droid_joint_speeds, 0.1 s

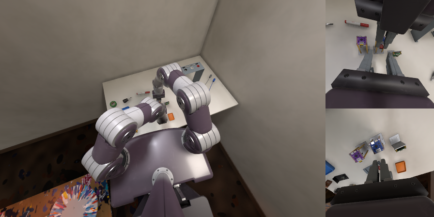R joints -12 47 46 60 1 30 -162, 475 -99 129, -3 1 -100, -13 -99 0, 10. L joints -53 47 65 59 52 -47 172, 431 -92 122, 78 -9 -61, -11 -99 1, 40. Torso joints 883. Camera 4 -16 939, 43 -11 -90, -24 -97 0

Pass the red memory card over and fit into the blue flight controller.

[0.00, 0.00, 0.00, 0.00, 0.00, 0.00, 0.00, 0.91, 0.04, 0.05, 0.00, -0.06, -0.09, -0.02, 0.01, 0.77, 0.000]
